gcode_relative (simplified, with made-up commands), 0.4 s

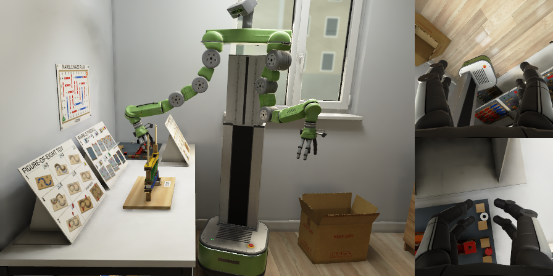R 164 -567 841, -9 46 -88, 98 19 0, 36, tips 18 -26 147, 18 26 146, -18 26 147, -18 -26 147. L 245 396 921, 0 0 -100, 91 -41 0, 126, tips 18 74 147, 18 -74 147, -18 -74 147, -18 74 147. Base. Camera 1919 273 1350, -94 -25 -22, -26 96 4

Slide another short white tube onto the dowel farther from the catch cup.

T1 G91 G1 X0.6 Y-0.6 Z-34.9 A0.4 B-0.3 C0.0 S36.1
